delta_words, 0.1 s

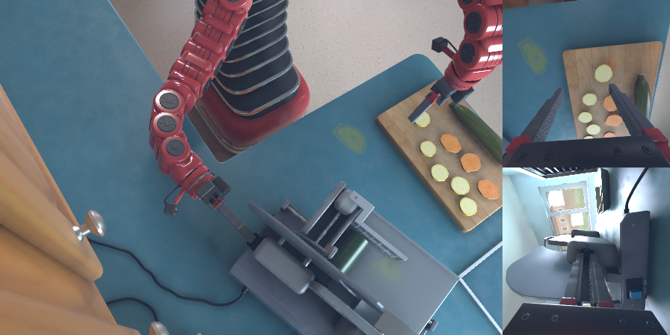R 108 920 208, 70 2 -72, 13 98 16, 9. L 533 914 527, 0 100 0, 83 0 56, 80. Camera 1039, 11 93 36, 99 -12 0

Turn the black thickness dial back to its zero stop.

R near 1 tipaway 0 open 21 L right 0 tipaway 0
